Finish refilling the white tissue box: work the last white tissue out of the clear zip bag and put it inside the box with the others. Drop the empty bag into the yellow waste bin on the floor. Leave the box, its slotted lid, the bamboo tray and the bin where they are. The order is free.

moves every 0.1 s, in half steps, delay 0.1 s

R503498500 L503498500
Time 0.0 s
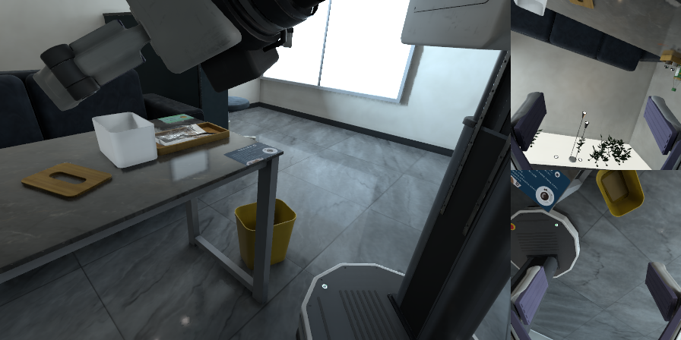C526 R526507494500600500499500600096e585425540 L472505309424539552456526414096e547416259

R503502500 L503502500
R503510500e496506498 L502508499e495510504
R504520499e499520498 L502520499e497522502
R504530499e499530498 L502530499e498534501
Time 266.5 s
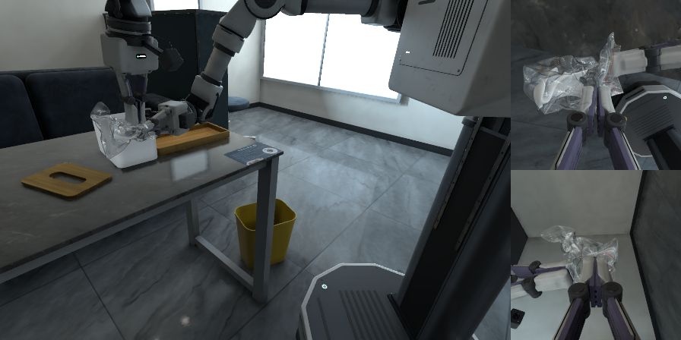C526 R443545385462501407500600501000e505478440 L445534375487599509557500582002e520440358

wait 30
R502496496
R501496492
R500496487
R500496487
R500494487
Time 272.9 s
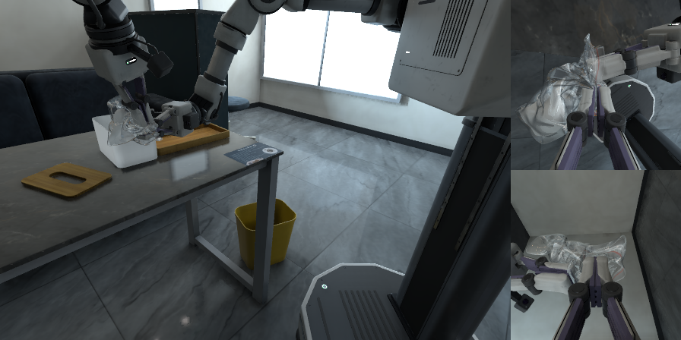C526 R447544380463500407500600500000e506475436 L449534373505594534558469576002e515443346

R516498498 L512500496520504487500
R514498499 L512500496519504486500
R513498498 L515500496522504486500
R513496498 L515500496522504486500
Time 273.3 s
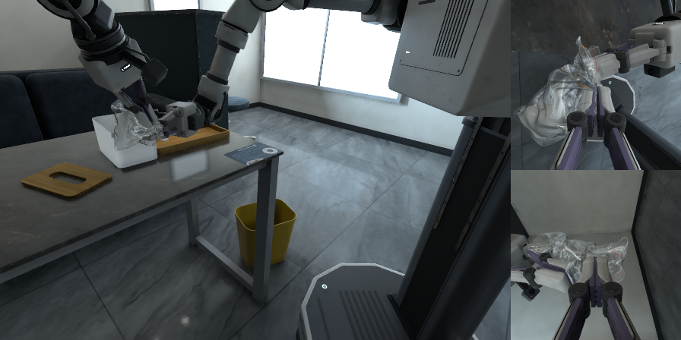C526 R449544380463500407500600500000e506474435 L451534373516586548556452568002e512449340

R514498499 L515500496522504486500
R514498499 L515500496521504484500
R514498499 L513500498521504484500
R514498499 L513500498520504487500
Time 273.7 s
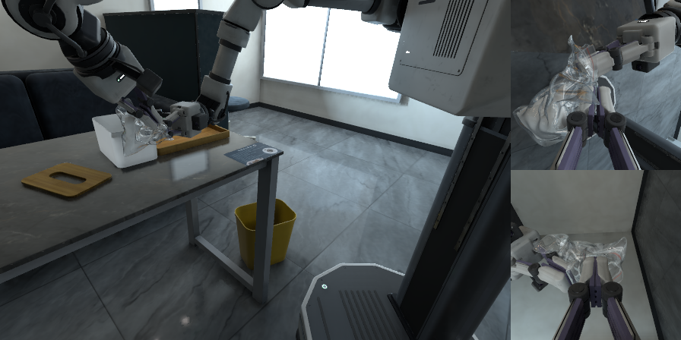C526 R452544380463500407500600500000e506472434 L454534372526576559552437558002e509455335

hold
R507498500500500500500 L507498500
L506498501502500499500
R503498500
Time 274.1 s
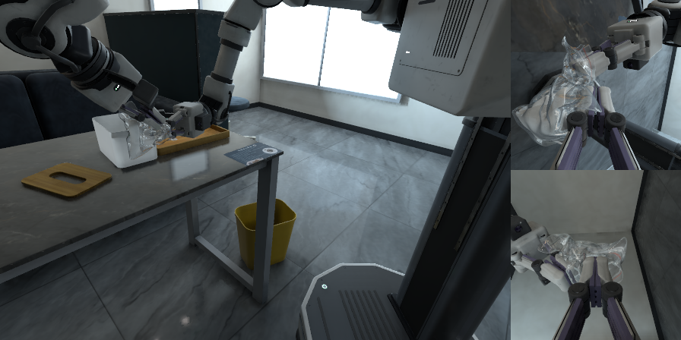C526 R453544379463500407500600500000e506472434 L455534371530570564550431552002e508457333

hold
hold
L503498500
hold
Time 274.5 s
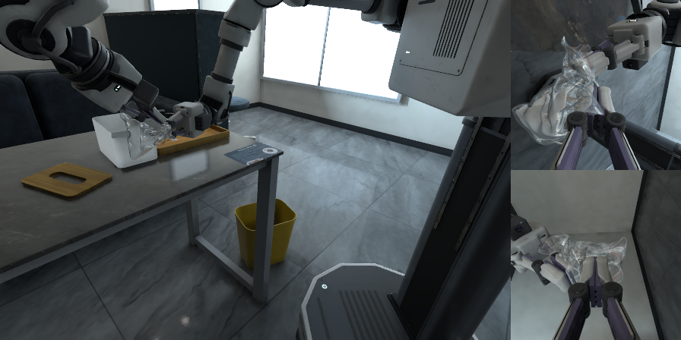C526 R453544379463500407500600500000e506472434 L455534372530570565550430552002e508458333

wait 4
R503498500500500500510
R503500500500500500508
R504502499500500500511
R503504498
R503504498500500500517
R503504498
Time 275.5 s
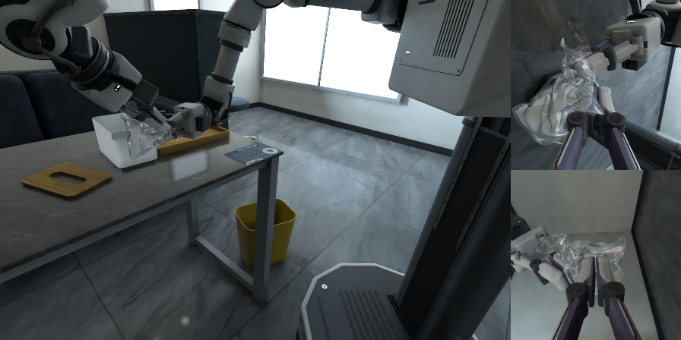C526 R453545379463500407500600500006e506472434 L455534372530570565550430552002e508458333

R504504499500500500517
R504504499
R503504498500500500509
hold
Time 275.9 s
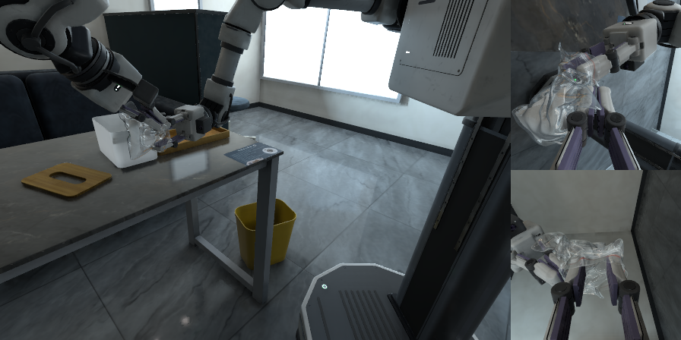C526 R454546379463500407501600500023e506474433 L455534372530570565550431552002e508458333

R503504498501500502506
hold
R504504499
R503502500
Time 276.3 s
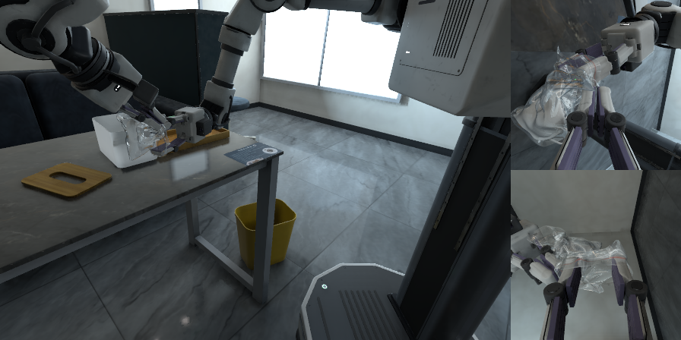C526 R454547378463500407500600500034e506475433 L455534372530570564550431552002e508458333

hold
hold
hold
hold
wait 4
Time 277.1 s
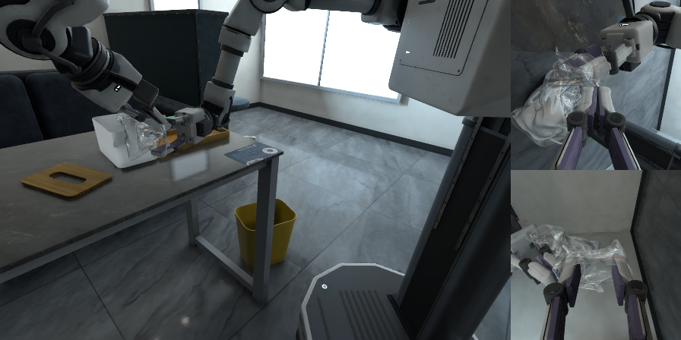C526 R454547378463500407500600500034e506475433 L455534372530570565550431552002e508458333

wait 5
R502496499500498500494
R502494499500496500490
R503492500500494500490
R503490500500494500490
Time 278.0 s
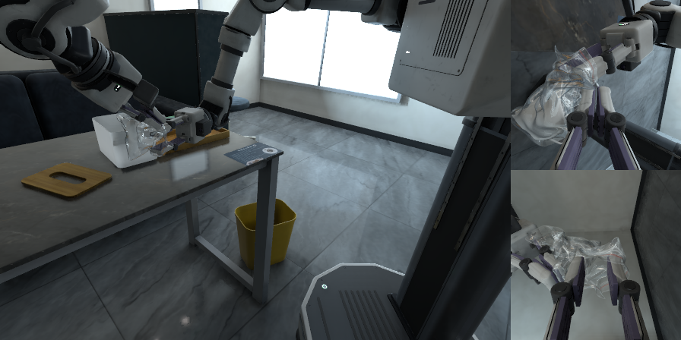C526 R454547378464500407500600500021e506475434 L455534372530570565550430552002e508458333

R502490499500492500500
R502490499500492500495
R503492500500494500500
R503492500500494500495
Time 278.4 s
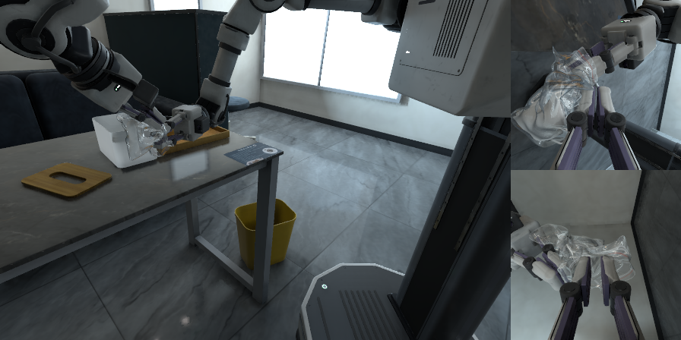C526 R454546378468500405500600500007e506474434 L455534372530570565550430552002e508458333

R503490500500494500500
R502490499498494501500
R502494496498496501500
R501498492
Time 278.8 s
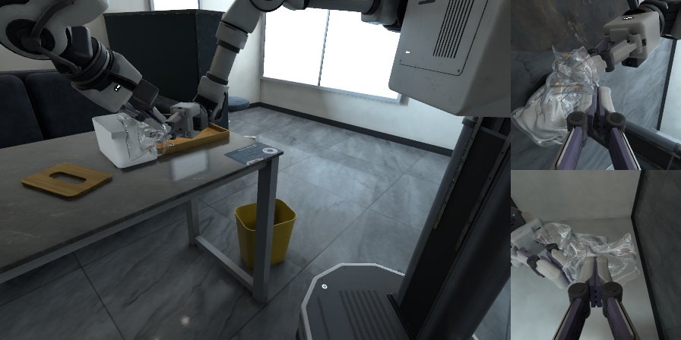C526 R454544378472500404500600500000e506474435 L455534372530570565550430552002e508458333

R502498489
R502498489
R503498490
R503498490
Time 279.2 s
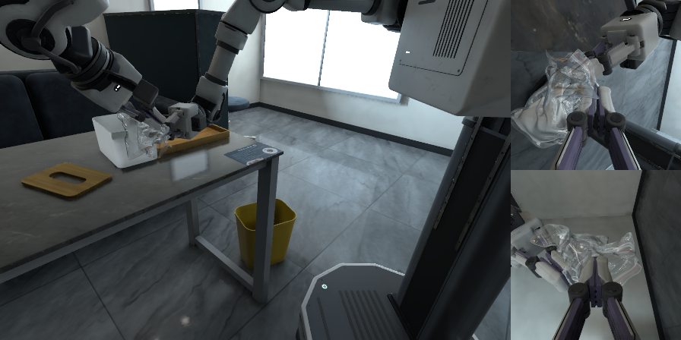C526 R453544376473500404500600500000e506475434 L455534372530570564550431552002e508458333

R502498489
R502498489
R502500489
R503500490
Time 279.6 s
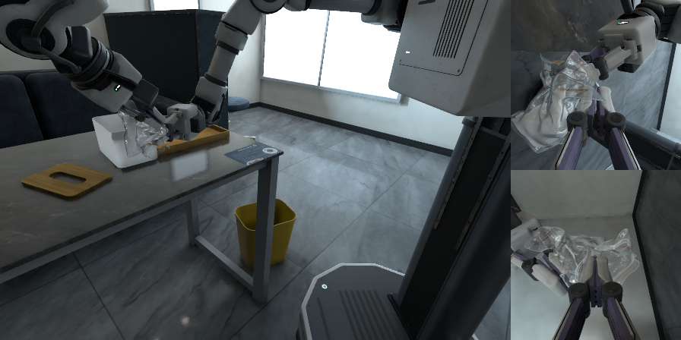C526 R453544374473500404500600500000e507475432 L455534372530570564550431552002e508458333

R502498493
hold
hold
hold
